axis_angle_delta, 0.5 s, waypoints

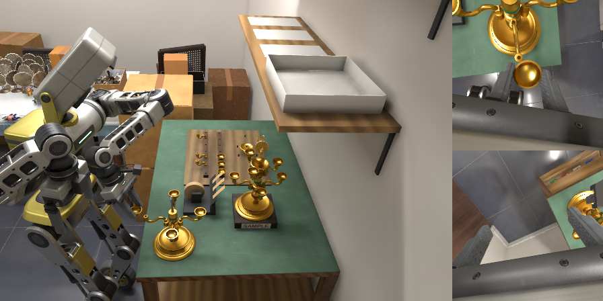R 280 -319 348, 0 0 -100, 0 100 0, 110. L 333 -135 183, 42 0 -91, -5 -100 -2, 38. Base. Camera 735 -818 966, -14 80 -58, 98 21 5

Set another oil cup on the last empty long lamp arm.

left position: 1.1 0.8 -0.2; gripper: 0.0
base: 0.0 0.0 0.0
